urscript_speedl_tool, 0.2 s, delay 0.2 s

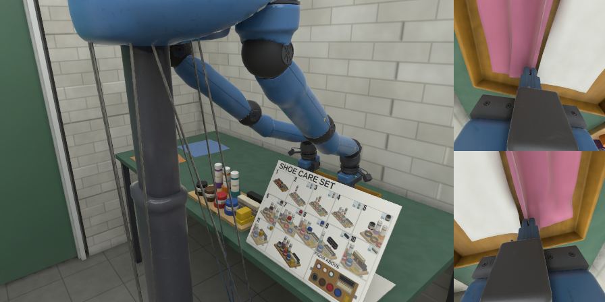R 477 649 1213, 9 99 7, 79 -11 60, 2. L 354 650 1375, 9 99 7, -79 11 -60, 2. Base. Camera 680, -1 33 94, 100 3 0

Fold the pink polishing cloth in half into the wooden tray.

speedl(in_tool([-0.002, 0.000, 0.000, 0.03, -0.01, 0.00]), a=5) # right
rq_move(251) # right
speedl(in_tool([0.000, 0.000, 0.000, 0.00, 0.00, 0.00]), a=5) # left
rq_move(255) # left
set_base([0.000, 0.000, 0.00])
